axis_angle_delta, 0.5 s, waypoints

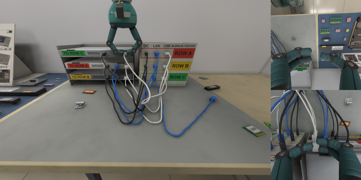R 558 40 144, 5 1 -100, -8 100 1, 8, tips 0 -15 129, 12 8 130, -12 13 131. L 397 359 244, 10 -1 -100, 10 100 0, 19, tips 0 19 129, 12 -18 131, -12 -17 130. Base. Head 0 29. Camera 191 -1 191, 88 0 -48, 0 -100 0

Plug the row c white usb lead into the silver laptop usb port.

right position: 0.2 0.0 0.0; rotation: 0.36 -0.92 -0.13 0.3; gripper: 0.0; thumb: 0.0 1.0 -0.7; index: 0.0 -0.5 -0.4; middle: 0.0 -0.9 -0.6
left position: 0.2 0.1 -0.1; rotation: -0.21 0.98 -0.06 0.1; gripper: 2.0; thumb: 0.0 0.1 0.0; index: 0.0 0.0 0.0; middle: 0.0 0.0 0.0
base: 0.0 0.0 0.0
head: 0.1 0.0
